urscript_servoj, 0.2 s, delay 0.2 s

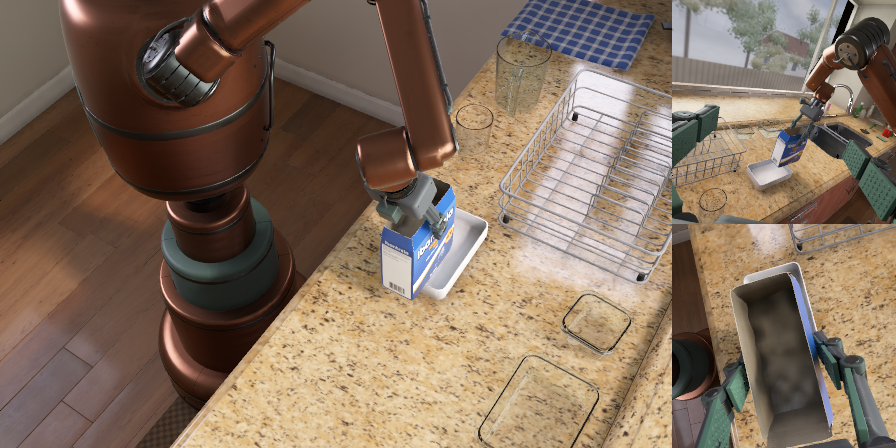R joints 130 29 132 108 -108 -73 40, 408 -487 202, 27 27 -92, 71 -71 0, 70. L joints 49 38 -1 105 -68 70 -28, 497 49 496, 8 -99 -7, -100 -8 3, 138. Torso joints 481. Camera 171 -1299 1235, 7 63 -77, 98 -19 -6
servoj([2.2681, 0.5083, 2.2969, 1.8878, -1.8923, -1.2690, 0.6996]) # right
rq_move(125) # right
servoj([0.8557, 0.6596, -0.0244, 1.8356, -1.1901, 1.2142, -0.4800]) # left
rq_move(0) # left
set_torso([0.481])

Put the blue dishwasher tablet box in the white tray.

servoj([2.1662, 0.2362, 2.2510, 1.8835, -1.6917, -1.4324, 0.8135]) # right
rq_move(148) # right
servoj([0.8525, 0.6592, -0.0240, 1.8402, -1.1910, 1.2129, -0.4794]) # left
set_torso([0.482])
